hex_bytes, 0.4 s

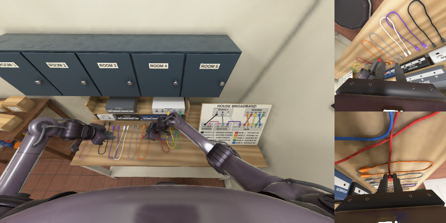R -143 721 342, -58 82 1, -3 -1 -100, 14. L -315 585 280, 33 89 32, -70 0 71, 25. Base. Head 0 52. Camera 769, 0 79 61, 100 0 0

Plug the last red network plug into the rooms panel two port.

7617675E39B97C4A47FFF7FD7FB7FE800800800C5E800800800800800
